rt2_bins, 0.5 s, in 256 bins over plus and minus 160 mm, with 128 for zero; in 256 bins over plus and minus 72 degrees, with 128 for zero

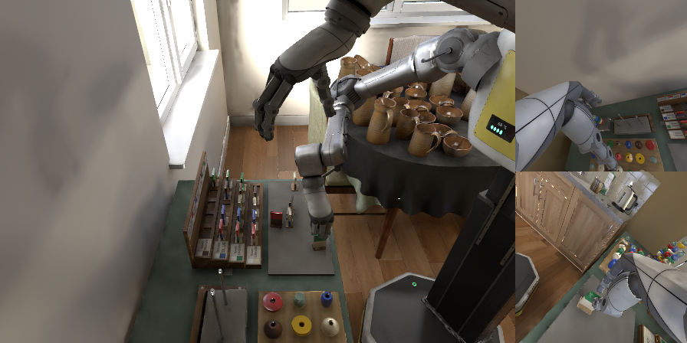R 468 -214 83, 1 5 -100, 27 96 5, 3, tips 16 36 134, 17 65 136, 7 47 80, -11 43 71. L 648 -88 598, 0 0 -100, -100 0 0, 104, tips 9 10 133, 25 -112 135, 6 -113 135, -11 -113 131. Base. Camera 898 335 888, -30 -71 -64, -91 41 -3

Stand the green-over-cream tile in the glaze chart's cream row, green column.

0 128 128 117 128 128 128 255 129 130 128 128 123 128 128 128 128 128 128 128 128 128 128 128 128 128 0 128 128 128 128 128 128 128 128 128 128 128 128 128 128 128
